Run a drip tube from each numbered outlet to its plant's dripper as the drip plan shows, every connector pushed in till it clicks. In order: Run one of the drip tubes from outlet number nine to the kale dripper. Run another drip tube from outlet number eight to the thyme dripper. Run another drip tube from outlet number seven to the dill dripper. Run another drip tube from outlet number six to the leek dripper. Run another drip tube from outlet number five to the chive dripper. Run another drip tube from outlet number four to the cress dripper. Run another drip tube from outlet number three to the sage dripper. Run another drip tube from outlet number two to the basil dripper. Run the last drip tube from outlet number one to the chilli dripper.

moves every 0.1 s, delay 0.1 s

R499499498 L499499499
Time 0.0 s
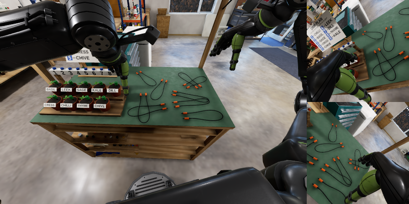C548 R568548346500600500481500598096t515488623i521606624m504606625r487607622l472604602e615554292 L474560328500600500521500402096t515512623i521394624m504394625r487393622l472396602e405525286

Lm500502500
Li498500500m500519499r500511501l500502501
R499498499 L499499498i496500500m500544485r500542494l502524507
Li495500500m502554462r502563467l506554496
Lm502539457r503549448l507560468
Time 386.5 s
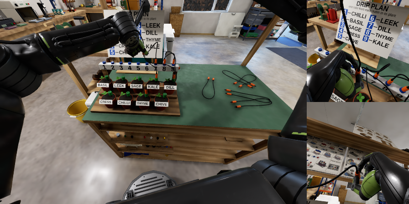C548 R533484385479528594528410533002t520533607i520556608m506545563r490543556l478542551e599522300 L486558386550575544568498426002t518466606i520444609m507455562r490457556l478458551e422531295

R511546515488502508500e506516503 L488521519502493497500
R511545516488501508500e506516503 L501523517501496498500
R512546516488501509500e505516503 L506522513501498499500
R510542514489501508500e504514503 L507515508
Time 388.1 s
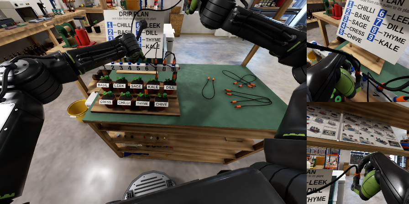C548 R539513395475545586543426552002t520533607i520556608m506545563r490543556l478542551e603531301 L485570396549572549573498431002t518466606i520444609m507455562r490457556l478458551e427539299

hold
hold
hold
hold
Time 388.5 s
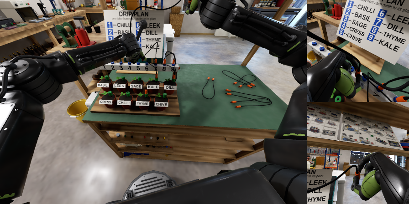C548 R539513395475545586543426552002t520533607i520556608m506545563r490543556l478542551e603531301 L485570396549572549573498432002t518466606i520444609m507455562r490457556l478458551e427539299

L508502507t502494497i500509494
L515505515
L514507513t500492496i501510495
L507507506
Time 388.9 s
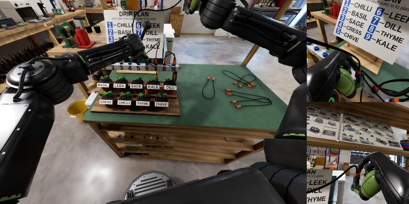C548 R540513395475545586543426552002t520533607i520556608m506545563r490543556l478542551e603531301 L489572400549572549573498431002t519467607i519444608m507455562r490457556l478458551e433541300

L502506501e506511502
L499504499
L498504498
L499504498
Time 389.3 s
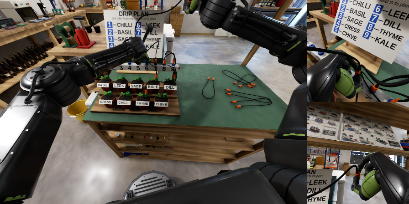C548 R539513395475545586543426552002t520533607i520556608m506545563r490543556l478542551e602531301 L490575401549572549573498431002t518466607i519444609m507455562r490457556l478458551e436544301

L500504499
L500504499
L500504498
hold
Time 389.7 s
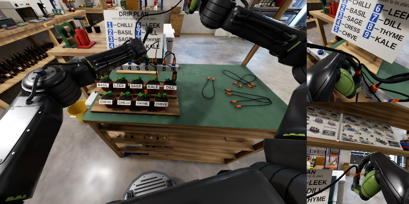C548 R539513395475545586543426552002t520533607i520556608m506545563r490543556l478542551e602531302 L490576402548572549573498432002t518466606i519444609m507455562r490457556l478458551e436545301

hold
hold
hold
Lt500490495i502512493m500500501l501500501
Lt502483490i504518488r500500501
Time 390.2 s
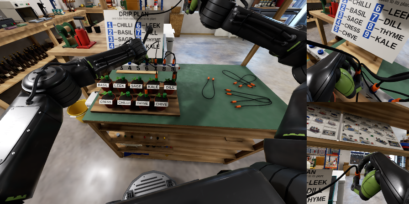C548 R539513395475545586543426552002t520533607i520556608m506545563r490543556l478542551e602531302 L490576401548572549573498431002t519466606i520444609m507455563r490457556l478458551e436545301

L499504498501500501500t502478487i504521484
L499505499502500503500t502478487r499500500
L499507498503500503500
Rt499507497 L499508497503500503500m500500499l500500499
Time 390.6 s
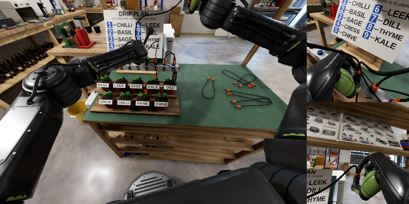C548 R539513395475545586543426552002t520533607i520556608m506545563r490543556l478542551e602531302 L491576402547572551573502431001t519466606i519444608m507455563r490457557l478458552e436545301

L499510497502500503500
L499511497502500503500e501509501
L499512497502500503500e501513502
L499513498502500503500e500515501
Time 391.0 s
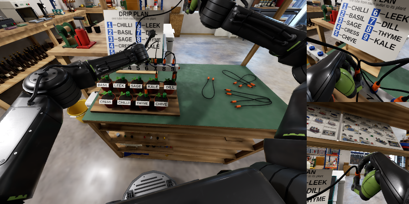C548 R539513395475545586543426552002t519533607i520556608m506545563r490543556l478542551e602531302 L490576402544571555572508432000t521465605i519444608m507455562r489457556l478458551e435546301

L499513498e501511501
L499512498499499501500e503506500
hold
hold
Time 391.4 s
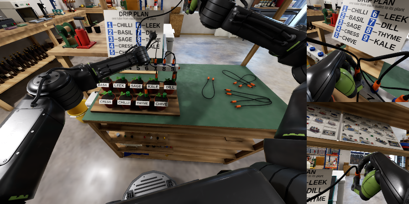C548 R539512396475545586543426552002t519533607i520556608m506545563r490543556l478542551e602531302 L490577402542571557572512432000t522464604i519444608m507455562r489457556l478458551e436547302

L498510498
hold
hold
hold
L497504498496500496500
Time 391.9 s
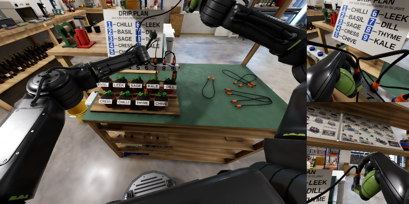C548 R539512396475545586543426552002t519533607i520556608m506545563r490543556l478542551e602531302 L490577402542571556572512432000t522463603i519444608m507455562r489457556l478458551e436548302

L497500498493500493500
L497499498494500495500
hold
hold
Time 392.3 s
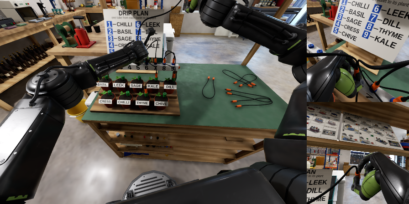C548 R539512395475545586543426552002t519533607i520556608m506545563r490543556l478542551e602531302 L491576401546573551573502431000t521463604i519444608m507455562r489457556l478458551e436547301

hold
hold
hold
L499499498500500500500
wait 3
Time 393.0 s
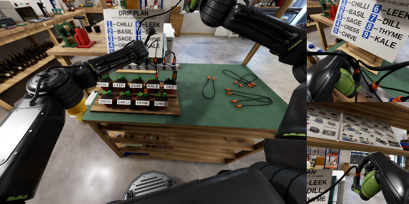C548 R539512395475545586543426552002t519533607i520556608m506545563r490543556l478542551e602531301 L491576401546573551573503431000t520463604i518444608m507455562r489457556l478458551e436547301

L499499498
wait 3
Li505522484
Lt500486493i504516489m500501502r500501501l500501501
Lt498497500i501503496m500501506r500502504l501501503
Lt497506502i499492499m499501510r500501506l501502507
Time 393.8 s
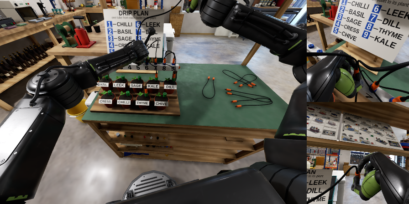C548 R539512395475545586543426552002t519533607i520556608m506545563r490543556l478542551e602531301 L491576401546573551573502431000t520463604i518444609m507455564r490458557l478459551e436547301

L499499499t498508502i499491499m499499507r500501505l501501505
Lt498509502i499491500m500500505r500500502
Lt499505501i499496500m500500502r500500502l500500502
Lt500501500r500500502
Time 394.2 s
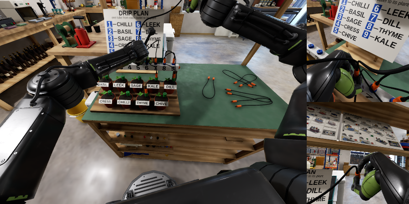C548 R539512395475545586543426552002t519533607i520556608m506545563r490543556l478542551e602531301 L491576401546573551573502431012t517472607i517434608m506456573r490459563l479460557e437547301

Li500501500m500500501l500500502
Lr500500502
hold
L498498498500500499500r500501501
L496497498499499498500
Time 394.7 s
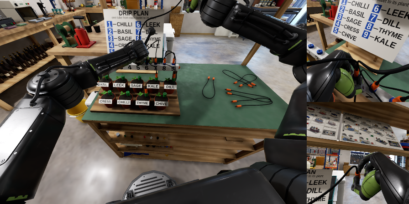C548 R539512395475545586543426552002t519533607i520556608m506545563r490543556l478542551e602531301 L491576401546573551573502431012t517472607i517434608m506456574r490459566l478461559e437547301

L497496498
Rt500507496i500492495 L498494498499500499500
hold
hold
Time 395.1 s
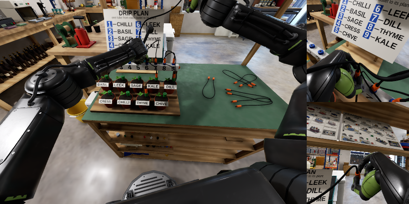C548 R539512395475545586543426552002t519533607i519556608m506545563r490543556l478542551e602531301 L490575401547572550573500432012t518472607i517434608m506456574r490460566l478461559e436547301

hold
hold
hold
hold
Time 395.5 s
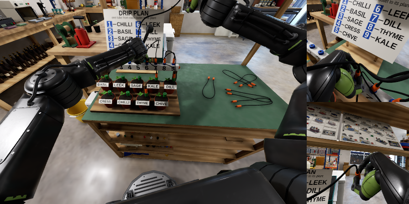C548 R539512395475545586543426552002t519533607i518556608m506545563r490543556l478542551e602531301 L490575401547572550573499432012t518472607i517434608m506456574r490460566l478461559e436546301

L500498497t500498500i500502500
L501498495t500495500i501505500
hold
Li501505500
Li500505500
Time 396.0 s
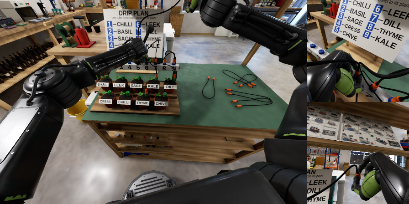C548 R539512395475545586543426552002t519533607i518556608m506545563r490543556l478542551e602531301 L491575400547572550573499432006t518468607i518438608m506456574r490460566l478461559e435546301

Lt500499500i500505500
Lt500498500i500501500
Lt501498498i501504498m500500499
Lt501493495i502508495m500500497r500500497l501500498
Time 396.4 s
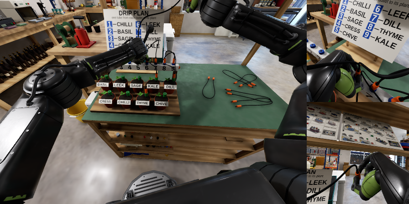C548 R539512395475545586543426552002t519533607i518556608m506545563r490543556l478542551e602531301 L491575400547572550573499432003t517467607i518442608m506456574r490460566l478461559e435546301

Lt501489494i502511493
Lt501490495m500500497r500500497l501499497
Lt501488495i502513494m500500497r500500497
Lm500500497l501500498
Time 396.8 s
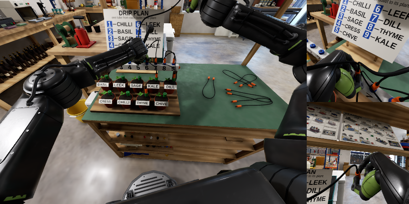C548 R539512395475545586543426552002t519533607i518556608m506545563r490543556l478542551e602531301 L491575400547572550573499432002t518466606i518442608m506456570r490460563l479460556e436546301

Li502513493m500500497r500500497l500500498
Lm500500497l500500498
Lt501487494i499513492m500500497r500499497l500500498
Lt502487494i494509494m500500497l500499498
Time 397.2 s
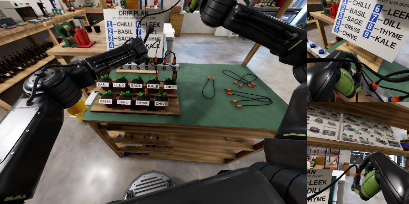C548 R539512395475545586543426552002t519533607i518556608m506545563r490543556l478542551e602531301 L491575400548573550573499432000t517466606i527446608m506456567r490460560l479460554e436546301

hold
Li500513492m500499498r500499498l500499498
hold
hold
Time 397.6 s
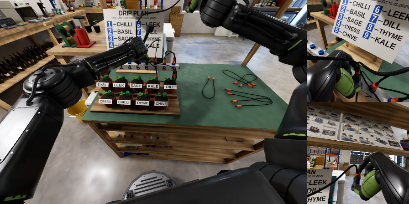C548 R539512395475545586543426552002t519533607i518556608m506545563r490543556l478542551e602531301 L491574401547572550573500432001t517465606i518443609m506456564r490459557l478459552e436546301

Lt502487493r500498499
Rt499507496
hold
hold
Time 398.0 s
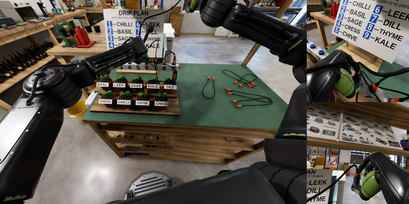C548 R539512395475545586543426552002t519533607i518557608m506545563r490543556l478542551e602531301 L491574401547572550573500432002t517465606i518443609m506455563r490457556l478459551e435546301

hold
hold
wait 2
Lt503481489i504519487
L500501497500500500500t503478486i505521484
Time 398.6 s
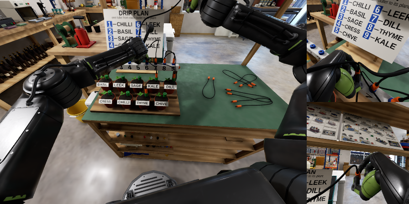C548 R539512395475545586543426552002t519533606i518557608m506545563r490543556l478542551e602531301 L491574401547572550573500432002t517465606i518443609m506455563r490457556l478459551e435546301

L500502497501500501500i505522484
L499504498503500503500
L499506498503500504500
L499508498503500503500
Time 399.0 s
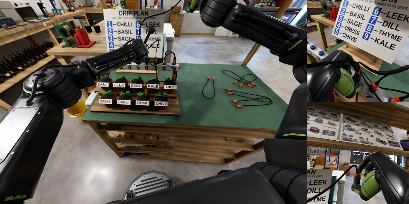C548 R539512395475545586543426552002t519533606i518557608m506545563r490543556l478542551e602531302 L491574401546572553573504432001t517465606i519443609m506455563r490457556l478459551e435546301

L499510499503500503500
L499512499502500504500
L498513499502500504500
L498514498502499504500
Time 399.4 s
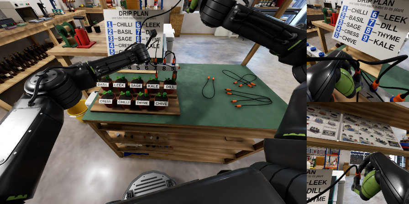C548 R539512396475545586543426552002t519533606i518557608m506545563r490543556l478542551e602531302 L491576401542571557572512432001t519465606i519443609m506455563r490457556l478459551e435547302

L498513499503499504500
L498513498502500503500
L498513498501500502500
hold
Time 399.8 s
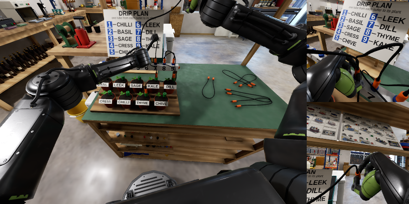C548 R539512396475545586543426552002t519533606i518557608m506545563r490543556l478542551e602531302 L491577401539570560571518432000t521464605i519443608m506455563r490457556l478459551e435548302

hold
hold
Rt498507496
L499499499500500500500
hold
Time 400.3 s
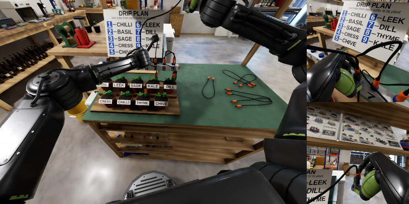C548 R539512396475545586543426552002t518534606i518557608m506545563r490543556l478542551e602531302 L491577401538570560571519432000t521464605i519443608m506455563r490457556l478459551e435548302

hold
hold
L499498498
hold
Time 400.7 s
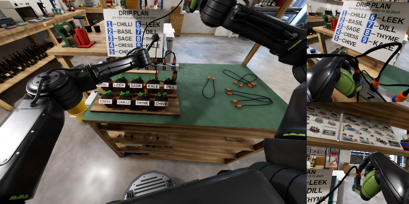C548 R539512395475545586543426552002t517534606i518557608m506545563r490543556l478542551e602531301 L491576401539570560571519432000t520464605i519443608m506455563r490457556l478459551e435548301

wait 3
Lt500482489i504518487m500500501r500500501l500500501
Lt499492496i501507494m500501505r500503503
Lt498504500i499495498m500499507r500504506l501502505
Lt498508502i499492499m500501509r500501505l501502507
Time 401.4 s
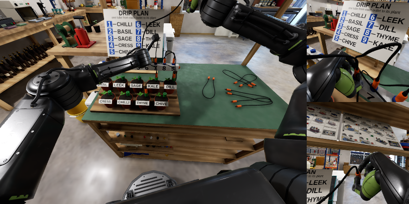C548 R539512395475545586543426552002t517534606i518557608m506545563r490543556l478542551e602531301 L491576401539570560571519432000t519464605i518442608m506456566r490459558l478459552e435548301

Lt498509503i499492500r500500504
Lt499507501m500501504r500500502l500501504
Lt500502499i500499500r500500502l500500502
Lt500499499i500501500r500500502
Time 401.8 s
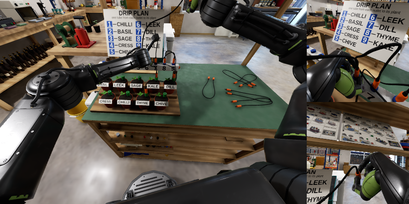C548 R539512395475545586543426552002t517534606i518557608m506545563r490543556l478542551e602531301 L491576401538570560571519432013t517473607i517434607m506456574r490460563l478461559e435548301

Lr500500502
Lr500500502
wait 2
Rt501506497i502491495 L495502494499500500500
L488507487499499500500
L480501480
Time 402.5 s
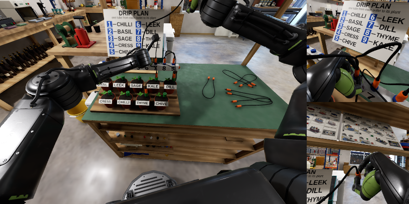C548 R539512395475545586543426552002t517534606i518557608m506545563r490543556l478542551e602531301 L490577400538571560571518432011t517471606i517435607m506456574r490460566l478461560e434548301

L474487474
L471474471e463483488
L470467471e464479485
L468468473499498499500e466482483
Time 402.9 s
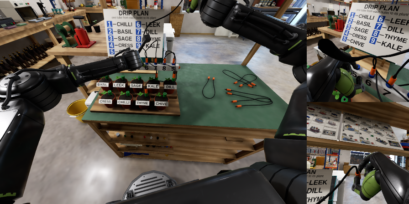C548 R539512395475545586543426552002t518534606i519557608m506545563r490543556l478542551e602531301 L480573390538570560572518433011t517471606i517435607m506456574r490460566l478461560e420545297

L464473474498496498500e469487483
L461479475498495498500e467491480
L457482475498494497500e467493478
L456484475498493497500e468494476
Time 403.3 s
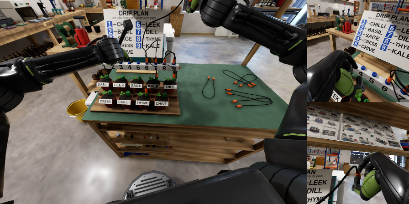C548 R540512395475545586543426552002t518534606i519557608m506545563r490543556l478542551e602531301 L463561378536571561577515437011t517471606i517435607m506456574r490460566l478461560e401538287

L456483475498493497500e470495475
L456483474498493497500e473493474
L457484475498493497500
L457485475498493497500
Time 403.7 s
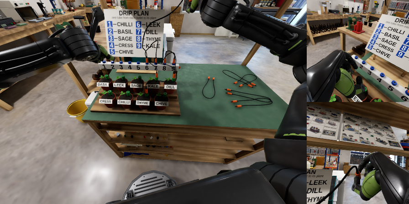C548 R540512395475545586543426552002t518534606i519557608m506545563r490543556l478542551e603531302 L446555369533571563583510445011t517471606i517435607m506456574r490460566l478461560e391536279

L457485476498494497500
L457484476498494497500e480497471
L457484475498493497500e481498470
L458485475498493498500e484498471
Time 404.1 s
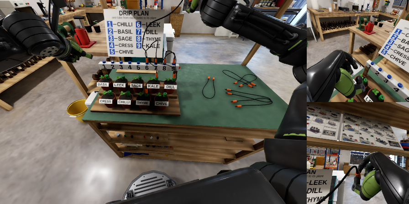C548 R540512396475545586543426552002t518534606i519557608m506545563r490543556l478542551e603531302 L427548359530571564588504453011t517471606i517435607m506456574r490460566l478461560e381536266

L458485476498493498500
L469488482498495498500
L487494492
hold
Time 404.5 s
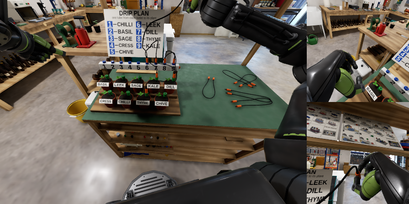C548 R540512396475545586543426552002t518534606i519557608m506545563r490543556l478542551e603531302 L410543350527571565592500462011t517471606i517435607m506456574r490460566l478461560e374536254

L501499500
hold
hold
hold
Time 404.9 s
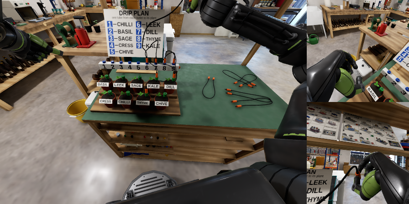C548 R540512396475545586543426552002t518534606i519557608m506545563r490543556l478542551e603531302 L409543349527572564592500462011t517471606i517435607m506456574r490460566l478461560e374536253

L501499499
L501499499
hold
hold
R497501498
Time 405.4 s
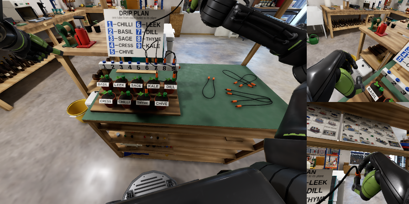C548 R540512396475545586543426552002t518534606i519557608m506545563r490543556l478542551e603531302 L409542349527572564592500462011t517471606i517435607m506456574r490460566l478461560e374536254

R483511494496500503500
R468522490491500506500
R460527488490500506500e477496516
R459528488490500506500e475496516
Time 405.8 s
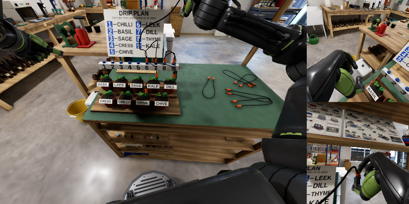C548 R532517394473549583547432556002t518534606i519557608m506545563r490543556l478542551e599531305 L409542349527572564592500462011t517471606i517435607m506456574r490460566l478461560e374536254

R461527488489501507500e473497516
R461528487489501507500e471500516
R461527487489500506500e470503516
R461527488489500506500e470502514
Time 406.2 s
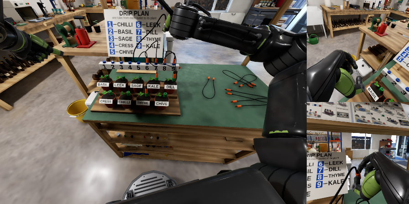C548 R514530388468558574554447565002t518534606i519557608m506545563r490543556l478542551e588530312 L409543349527572564592500462011t517471606i517435607m506456574r490460566l478461560e374536254

R461527489490500507500e469503513
R462528488490500507500e469508513
R462528488489500507500e468509512
R462528488489500507500e467509510
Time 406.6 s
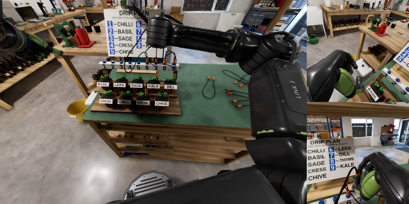C548 R497543384461566565558463572002t518534606i519557608m506545563r490543556l478542551e574532318 L409543349527572564592500462011t517471606i517435607m506456574r490460566l478461560e374536254

R462527488490500506500e467509508
R462528488490500506500
R462528488490500507500
R463529489490500507500
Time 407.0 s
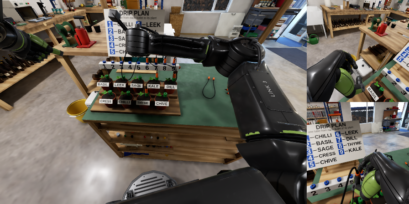C548 R479556379455571554561481577002t518534606i519557608m506545563r490543556l478542551e560536322 L409543349527572564592500462011t517471606i517435607m506456574r490460566l478461560e374536254

R467533493492500506500e470518503
R473537497494500504500e477517501
R482535500496500502500
R491530503
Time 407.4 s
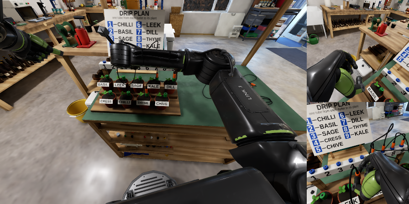C548 R463573376448573544563497578002t518534606i519557608m506545563r490543556l478542551e546546323 L410542349527572564592500462011t517471606i517435607m506456574r490460566l478461560e375536254

R498516502
R501505500
hold
R501498499
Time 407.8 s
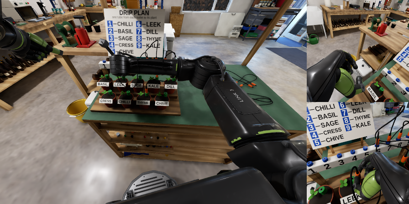C548 R461580376448573544563498578002t518534606i519557608m506545563r490543556l478542551e545549324 L410542349527572564592500462011t517471606i517435607m506456574r490460566l478461560e375535254

hold
R500499501 Le499495499
R494503508
R489506515501500501500
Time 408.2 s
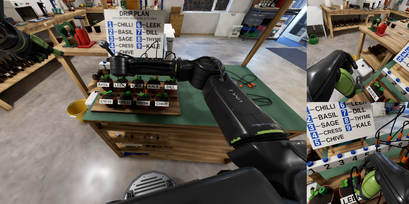C548 R460581377448573544563498578002t518534606i519557608m506545563r490543556l478542551e545550324 L410544349527572564592500462011t517471606i517435607m506456574r490460566l478461560e375536254

R490510513
R495508507
R499506502500500500500
R501503500
